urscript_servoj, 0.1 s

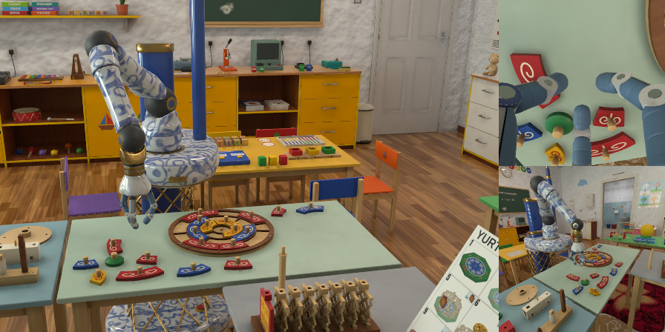R joints 48 47 42 114 -48 41 -20, 448 -104 826, -1 1 -100, 71 70 0, 32, tips 0 -24 147, 21 12 147, -21 12 146. Torso joints 532. Base. Camera 1974 -112 1480, -93 21 -31, 21 98 1
servoj([0.8343, 0.8193, 0.7288, 1.9836, -0.8418, 0.7091, -0.3477])
rq_move(198)
set_thumb([0.000, -0.024, 0.147])
set_index([0.021, 0.012, 0.147])
set_middle([-0.021, 0.012, 0.146])
set_torso([0.532])
set_base([0.000, 0.000, 0.0000])

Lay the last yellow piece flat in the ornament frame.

servoj([0.8561, 0.9757, 0.8000, 1.7223, -0.8863, 0.8733, -0.8070])
set_middle([-0.021, 0.012, 0.147])
